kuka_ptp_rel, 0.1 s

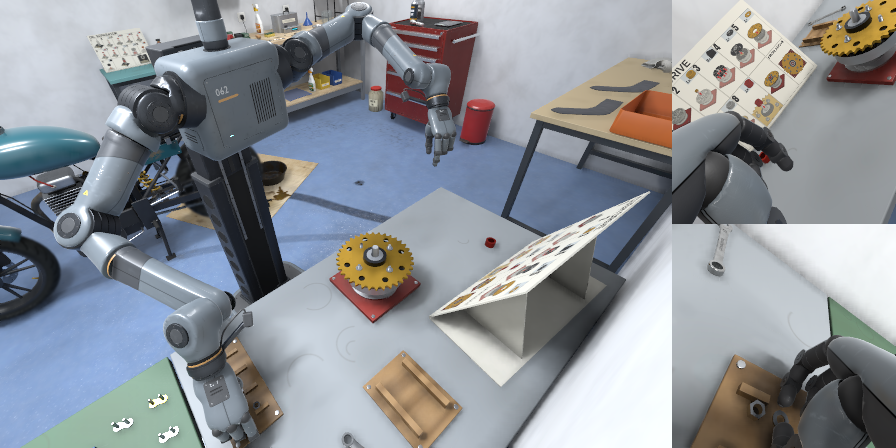R joints 2 55 -20 95 24 -52 52, 555 -465 5, 0 -1 -100, 92 -40 1, 5, tips 18 31 108, 25 61 109, 6 43 75, -13 40 66. L joints 35 103 -47 119 109 -36 -20, 517 347 184, 0 0 -100, -76 65 0, 36, tips 17 -10 124, 27 -82 125, 6 -44 75, -13 -40 67. Torso joints 733. Base. Camera 851 -485 668, -51 56 -66, 77 63 -6

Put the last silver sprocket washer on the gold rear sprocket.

R: GRIP(1.1)
R: SET_index({index_x -0.2, index_y -2.0, index_z 0.0})
L: GRIP(35.6)
